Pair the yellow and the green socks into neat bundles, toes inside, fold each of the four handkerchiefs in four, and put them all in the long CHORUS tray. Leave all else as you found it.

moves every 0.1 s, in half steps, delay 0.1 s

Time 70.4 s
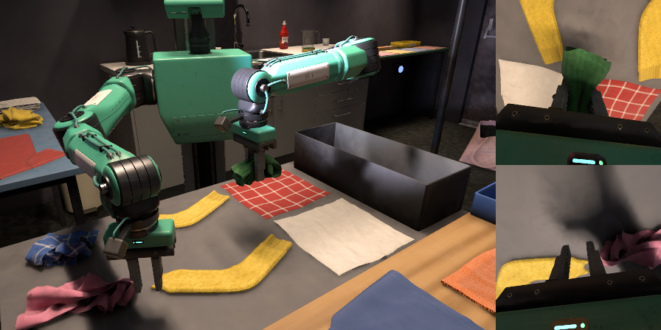C523 R452612380500600499400500490026e399564457 L504591448503600498444503583026e573529507

L498498502
hold
hold
hold
hold
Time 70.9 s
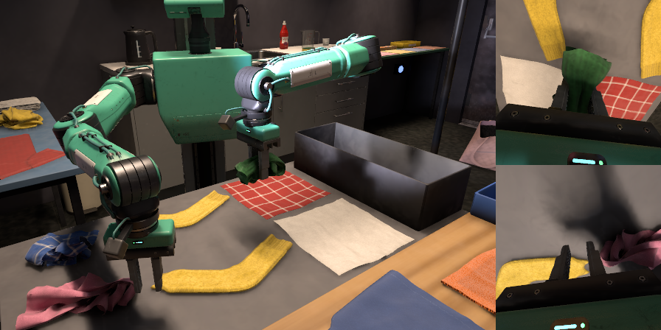C523 R452612380500600499400500490026e399564457 L505590448504600498444504583026e575527508

L517492507500500498497
L539484513
L562478519497500496500
L575476521499500496497
L581476522499500494500e545490545
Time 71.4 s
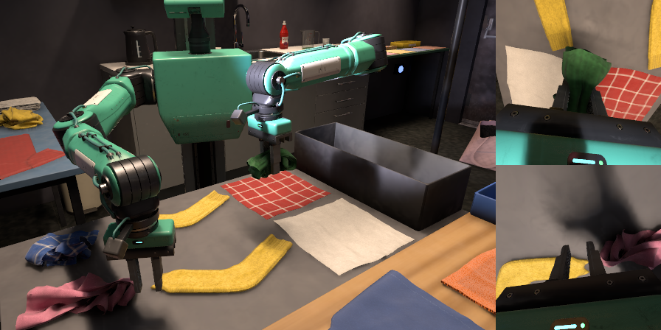C523 R452612380500600499400500490026e399564457 L514587451506600497445506583022e580527512

L583478522e545494547
L583482524499500494500e545498549
L585486523e543504547
L583490522499500496500e541506548
L585492520499500496500e539508548
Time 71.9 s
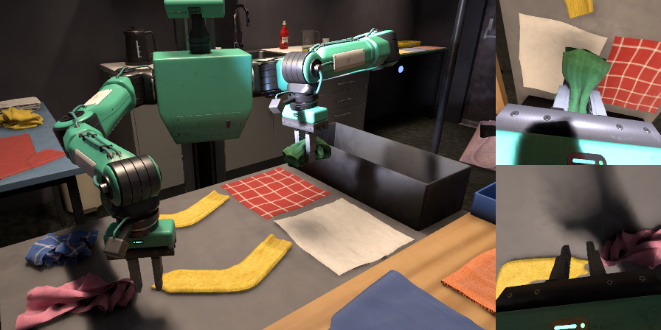C523 R452612380500600499400500490026e399564457 L536583456509600497445508583022e592526525

L585492520499500494500
L585494520499500494500
L585496520
L586496517499500496500
L584496518499500496500e524508543
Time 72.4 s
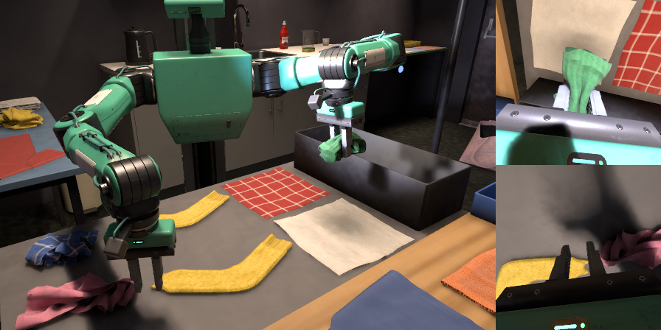C523 R452612380500600499400499490026e399564457 L561582461513599496445511583022e604530541

L584496518499500494500e522506543
L585494520e521510541
L585494520499500496500e521514541
L585496522499500496500e519514541
L583500524499500494500e517516540
